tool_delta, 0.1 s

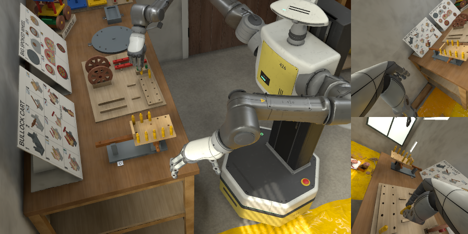R -193 1056 1258, -1 100 -6, -26 -6 -96, 1, tips 16 37 134, 18 61 136, 7 48 68, -11 46 60. L 33 880 593, 0 100 -1, 100 0 -5, 104, tips 9 10 133, 25 -112 135, 7 -113 135, -11 -113 131. Base. Camera 1174, -3 74 67, 100 3 0

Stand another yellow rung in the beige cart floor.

R532554477500500500499t501510497i501490496m500500500r500500500 L500500500500500500500 B500500500
